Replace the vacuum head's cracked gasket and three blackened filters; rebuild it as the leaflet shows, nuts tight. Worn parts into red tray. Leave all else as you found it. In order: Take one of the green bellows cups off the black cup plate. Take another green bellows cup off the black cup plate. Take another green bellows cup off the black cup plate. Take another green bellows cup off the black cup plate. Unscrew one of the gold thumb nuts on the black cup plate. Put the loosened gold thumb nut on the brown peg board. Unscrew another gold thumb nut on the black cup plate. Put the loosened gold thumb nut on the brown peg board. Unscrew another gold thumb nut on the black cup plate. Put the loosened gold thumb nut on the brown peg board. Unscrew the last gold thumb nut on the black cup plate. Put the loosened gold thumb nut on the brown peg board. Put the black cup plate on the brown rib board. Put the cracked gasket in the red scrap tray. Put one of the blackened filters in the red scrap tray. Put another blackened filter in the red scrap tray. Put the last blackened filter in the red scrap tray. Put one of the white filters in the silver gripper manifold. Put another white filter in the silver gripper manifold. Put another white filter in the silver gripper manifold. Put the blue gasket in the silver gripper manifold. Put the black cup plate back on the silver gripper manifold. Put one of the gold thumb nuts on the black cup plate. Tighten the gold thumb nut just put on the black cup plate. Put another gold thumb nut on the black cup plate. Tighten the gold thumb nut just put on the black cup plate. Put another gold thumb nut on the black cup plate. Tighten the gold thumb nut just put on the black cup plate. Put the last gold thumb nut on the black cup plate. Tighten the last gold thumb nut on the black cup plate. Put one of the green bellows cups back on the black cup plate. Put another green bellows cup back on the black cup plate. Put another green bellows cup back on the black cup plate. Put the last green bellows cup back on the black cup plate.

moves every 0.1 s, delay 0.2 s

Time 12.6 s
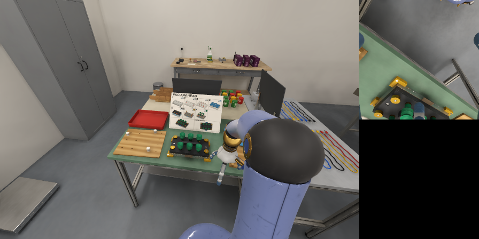C535 R554648352500600500400500495142t500418647i571541647m429541647e538540286 E497536

hold
R500499500
Re500503497
Re500507495
Re500510493
R500499500e500513492
Re500515491
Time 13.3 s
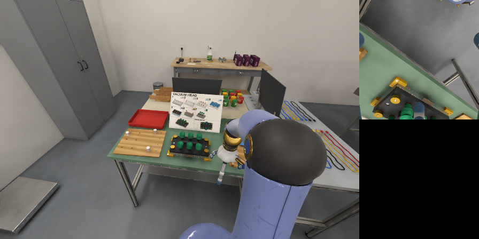C535 R554646352500600500400500495142t500418647i571541647m429541647e538540284 E497536

Re500517490
Re500518491
Re500517492
Re501517493
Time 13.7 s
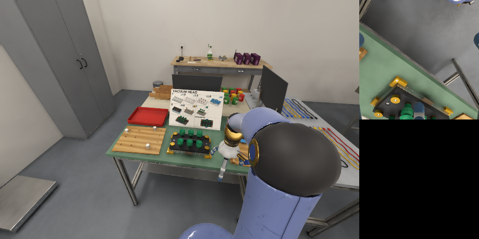C535 R554638352500600500400500495142t500418647i571541647m429541647e538540280 E497536

Re501515494
Re500513495
R500501500e500510497
Re500506498
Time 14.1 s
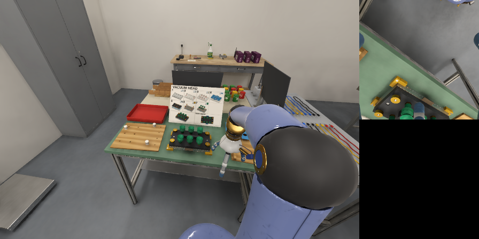C535 R554630352500600500400500495142t500418647i571541647m429541647e538539277 E497536

hold
R500500500
hold
hold
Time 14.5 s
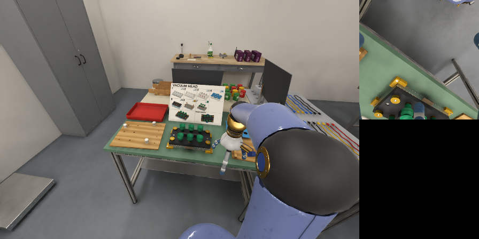C535 R554628352500600500400500495142t500418647i571541647m429541647e538538277 E497536

R500500500t500505500i495497500m505497500
R500499500t500511500i491495500m509495500
Rt500512500i490494500m510494500
Rt500510500i491495500m509495500
Rt500507500i491495500m509495500
Rt500505500i491495500m509495500
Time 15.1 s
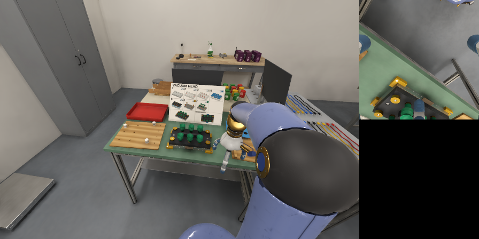C535 R554628352500600500400500495125t500429647i561535647m439535647e538538277 E497536

Rt500505500i491495500m509495500
Rt500506500i491495500m509495500 B502501499
Rt500507500i491495500m509495500 B506502497
Rt500508500i491494500m509494500 B513505495
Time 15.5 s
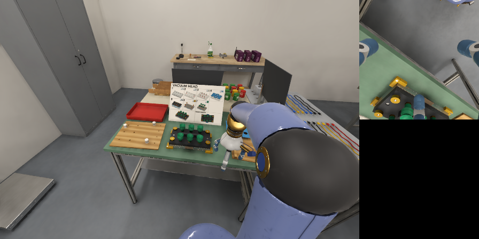C535 R554628352500600500400500495104t500437647i551529647m449529647e538538277 E497536

Rt500508500i490494500m510494500 B519507493
Rt500508500i490494500m510494500 B526509490
Rt500508500i490494500m510494500 B531511488
Rt500508500i491495500m509495500 B536513486
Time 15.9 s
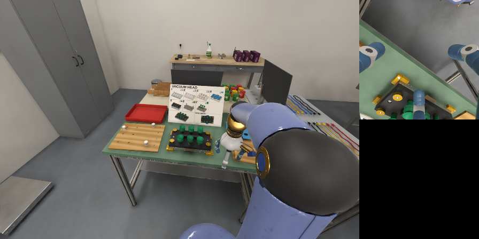C535 R554628352500600500400500495081t500446647i540523647m460523647e538538278 E497536

Rt500510500i495497500m505497500 B539514485
Rt500512500i496498500m504498500 B543516483
Rt500502499i497499499m503499499 B545516482
Rt500512497i483490494m517490494 B548517481
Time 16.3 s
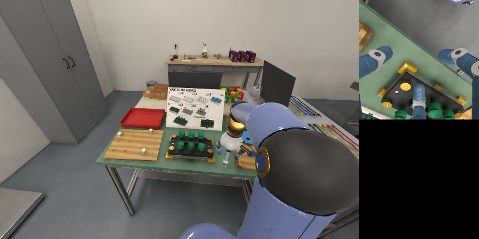C535 R554628352500600500400500495060t500457647i531518647m469518647e537538279 E497536

Rt500504500i499500500m501500500 B547517482
Rt500510498i491495497m509495497 B547517482
Rt500500501i508505502m492505502 B546516482
B543515483
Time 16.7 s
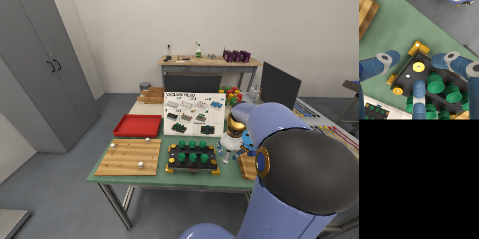C535 R554628352500600500400500495041t500466646i523513645m477513645e537538279 E497536

Ri507504502m493504502 B540514485
B535513487
B530511488
B525509490
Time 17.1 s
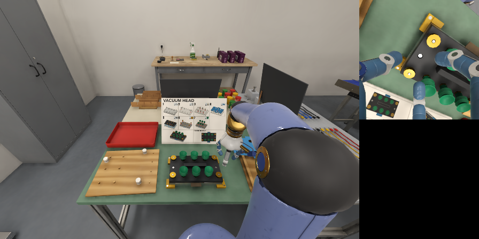C535 R554628352500600499400500495050t500467646i529517646m471517646e538538278 E497536

B519507493
B513505495
B507502497
hold
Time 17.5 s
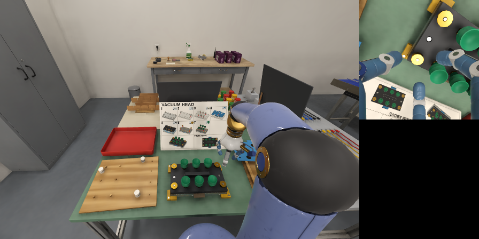C535 R554628352500600499400500495051t500467646i529517647m471517647e538538277 E497536

hold
hold
hold
hold
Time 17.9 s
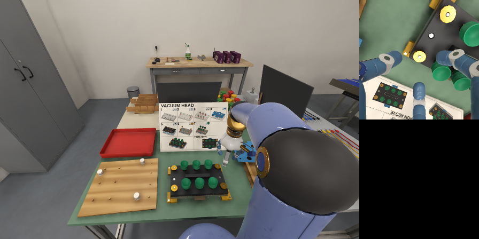C535 R554628352500600500400500495051t500467646i529517647m471517647e538538277 E497536

R485500501500496500500
R469500503500490500500
R454500504500477500500
R446500505500464500500
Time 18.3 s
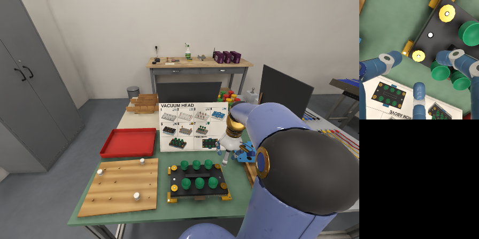C535 R550628352500600500400500491051t500467646i529517647m471517647e537538276 E497536

R442500506500457500500
R441500506500456500500
R443500505500458501500
R449503504501463501500
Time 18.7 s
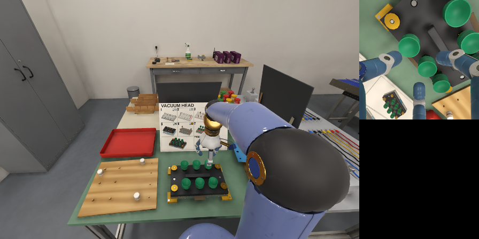C535 R526628355501600499419500441051t500467646i529517647m471517647e533538279 E497536

R465509503501477501500
R481514502500491501500
R493510501
hold
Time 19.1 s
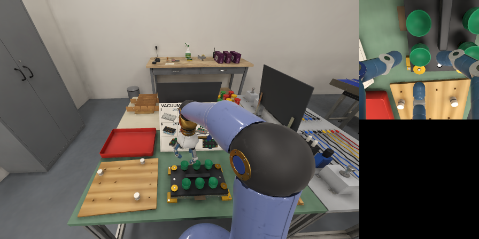C535 R508631356501600500453500412051t500467646i529517647m471517647e530540284 E497536

hold
hold
R500500501
hold
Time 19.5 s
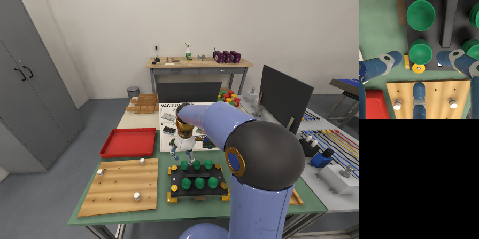C535 R507633356500600500453500412051t500467646i529517647m471517647e530540284 E497536

R500508499
R500523498
R500531498
R500530499
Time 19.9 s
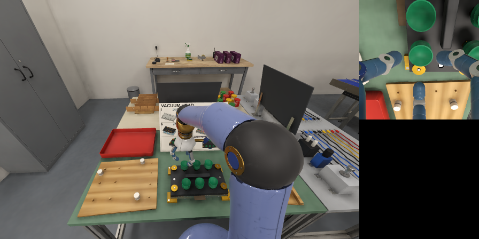C535 R507637356500600500453500412051t500467646i529517647m471517647e529540286 E497536

R501521499
R501509500
R500501500
hold
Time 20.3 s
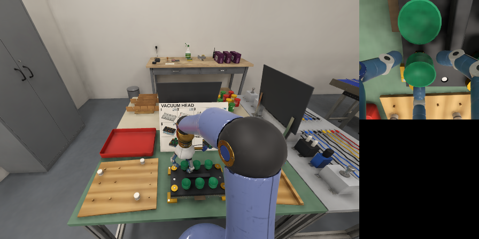C535 R507647356500600500453500412051t500467646i529517647m471517647e528541289 E497536

hold
R500500500
Rt500502500i498499500m502499500
Rt500504500i496497500m504497500
Rt500504500
Rt500504500i496497500m504497500
Rt500504500i496498500m504498500
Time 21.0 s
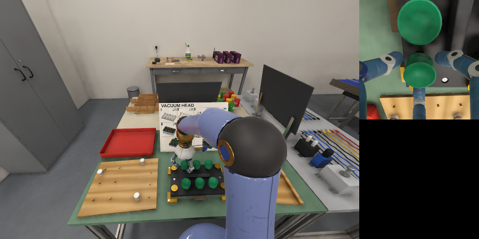C535 R507647356500600500453500412044t500470646i526515647m474515647e528541289 E497536

Rt500504500i496498500m504498500
Rt500504500i496498500m504498500
Rt500504500i500501500m504498500
Rt500504498i493496497m507496497
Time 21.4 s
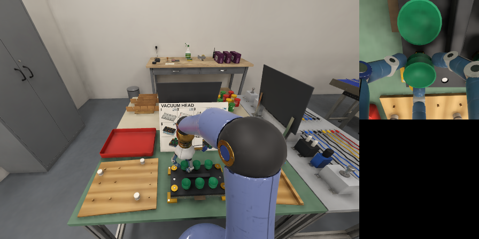C535 R507646356500600500453500412036t500475647i524514647m478513647e528541289 E497536

Rt500515494i480488490m519489490
Rt500519491i474485485m525486485
Ri475486486m524487486
R500499500
R500495500
R500490500
R500484500t500519491i474485485m525487485
R500481501500499500500t500517492i476486487m523487487
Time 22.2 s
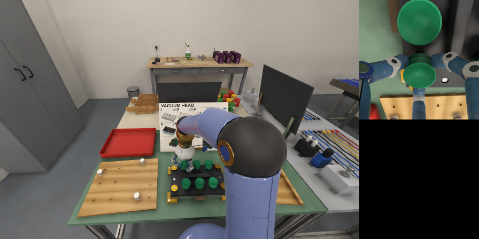C535 R507646355500600500453500412033t500476646i522512646m479512646e529541288 E497536

R500477508500498500500
R500476517500497500500
R499487534500495500500t500520490i472485484m526486485
R498501547500493500500t500523489i469483481m529484482
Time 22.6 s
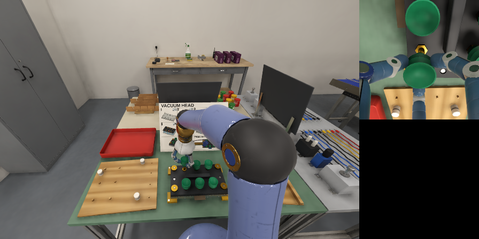C535 R507636358500600501455500411033t500476646i522512646m479512646e529541287 E497536

R499524540500492499500t500525487i467482478m532483479
R500542524500492500500
R500547510501494500500
R500543503501496500500
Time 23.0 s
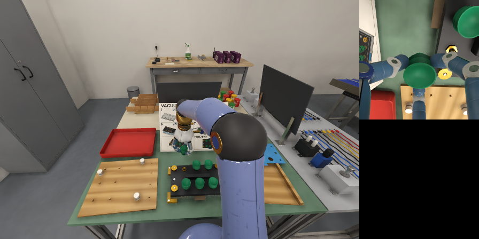C535 R506641374501600499465500406032t500477645i522512646m479512646e527548303 E497536

R499533500e494508511
R500522500
R500511499
R500503499t500522489i469483481m529484482
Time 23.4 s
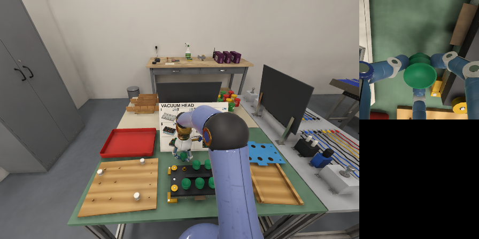C535 R506657376501600500469500405032t500477645i522512646m480512646e525552309 E497536

Rt500517493i475487487m523488488
hold
R500500500t500513495i481490491m518490491
Rt500505498i493496497m507496497
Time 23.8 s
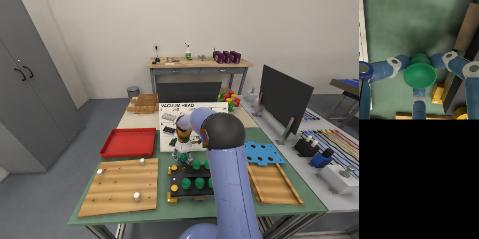C535 R506659376500600500469500405032t500476646i522512646m479512646e525552309 E497536

R500500500500502500500t500500499i501500500m500501500
R500500500500503500500t500499500m499501500
R500500500500502500500t500499500i501501500m499501500
R500499500t500498500i501501500m498501500
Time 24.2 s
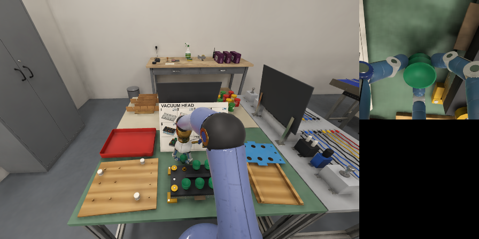C535 R506659376500600500468500405036t500475646i524513646m478513646e525552309 E497536

R500499500500501500500t500494500i504503500m495503500
R500498500t500492500i505504500m494503500
R501497500t500494500i504503500
R501489500
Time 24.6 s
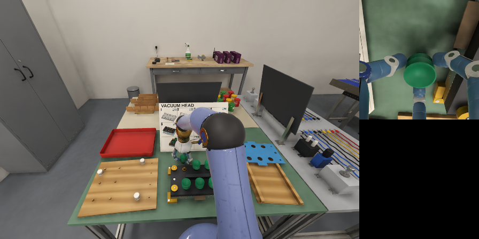C535 R506659376500600500466500406043t500471646i526515647m475515646e525552309 E497536

R500480500500501500500
R500468499500508500500t500500501
R503460497500517500500
R514461491500530500500
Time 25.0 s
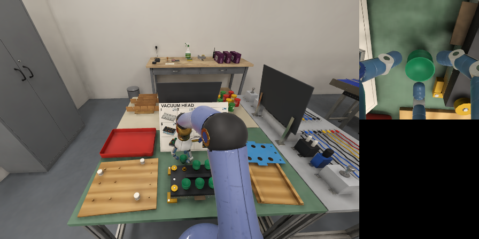C535 R506653376500600500464500407051t500466646i529517647m471517646e525550305 E497536

R527468484500542500500
R538482477499546501500
R544493473499547501500
R545498474499545500500
